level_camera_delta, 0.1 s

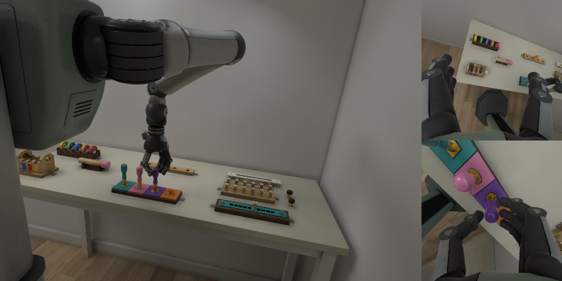R -178 412 853, 0 100 1, 68 0 73, 27, tips 0 -23 145, 23 22 147, 0 21 147, -23 21 147. L -730 81 913, 24 77 60, 97 -25 -7, 126, tips 0 76 145, 23 -74 147, 0 -74 147, -23 -74 147. Base. Camera 520, 3 30 95, 100 -9 0

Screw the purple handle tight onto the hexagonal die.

R499500500500496500490t500505500i500494500m500494500r500495500 L500500500500500500500 B500500500
